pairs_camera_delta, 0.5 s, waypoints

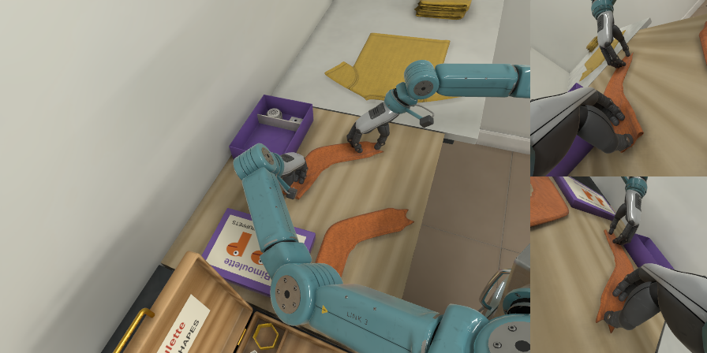R 280 -81 964, 15 60 78, -99 9 12, 31, tips 15 24 124, 21 70 125, 4 71 125. L 78 23 924, 16 60 78, -54 71 -44, 28, tips 15 -25 124, 21 -68 125, 4 -68 125. Base. Camera 1544, -16 -60 -78

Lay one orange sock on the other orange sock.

R: position x=-9 y=+2 z=+3 rotation rx=-0.1 ry=+0.3 rz=-0.2 grip=-15 thumb thumb_x=+0 thumb_y=+7 thumb_z=+0 index index_x=+0 index_y=-10 index_z=+0 middle middle_x=+0 middle_y=-9 middle_z=+0 | L: position x=+5 y=-4 z=+5 rotation rx=-0.3 ry=+0.0 rz=+0.1 grip=-14 thumb thumb_x=+0 thumb_y=-7 thumb_z=+0 index index_x=+0 index_y=+8 index_z=+0 middle middle_x=+0 middle_y=+9 middle_z=+0 | base forward=+0 left=+0 turn_left=+0.0
